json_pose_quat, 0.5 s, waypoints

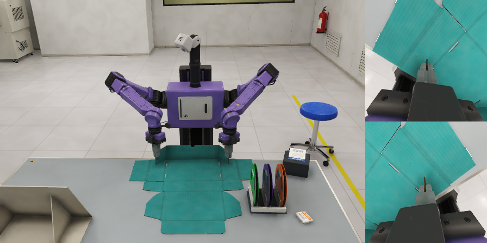R 457 -194 872, 8 2 -100, -52 -85 -6, 3. L 464 169 869, 7 -2 -100, 48 -87 6, 3. Base. Camera 1929 35 1744, -90 -6 -42, -5 100 -3
{"right": {"position": [0.457, -0.194, 0.872], "rotation": [0.020, -0.962, 0.269, -0.037], "gripper": 0.003}, "left": {"position": [0.464, 0.169, 0.869], "rotation": [0.021, 0.968, 0.249, 0.033], "gripper": 0.003}, "base": [0.000, 0.000, 0.000]}

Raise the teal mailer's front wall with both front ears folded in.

{"right": {"position": [0.414, -0.231, 0.860], "rotation": [-0.065, -0.739, 0.667, 0.070], "gripper": 0.000}, "left": {"position": [0.423, 0.207, 0.861], "rotation": [-0.068, 0.750, 0.653, -0.071], "gripper": 0.000}}
